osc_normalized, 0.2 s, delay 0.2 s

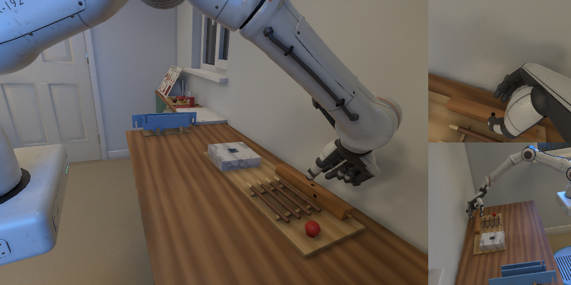R 832 -96 97, 1 50 -87, 100 -3 -1, 47, tips 21 33 177, 33 101 178, 9 100 178, -14 57 94, -30 55 85. Base. Camera 276 -442 404, 44 81 -38, 89 -46 6

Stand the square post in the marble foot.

[0.003, 0.009, -0.038, 0.000, 0.000, 0.000, 0.31, 0.000, 0.000, 0.000, 0.000, 0.000, 0.000, 0.000, 0.000, 0.000, 0.000, 0.000, 0.000, 0.000, 0.000, 0.000, 0.000, 0.000, 0.000]
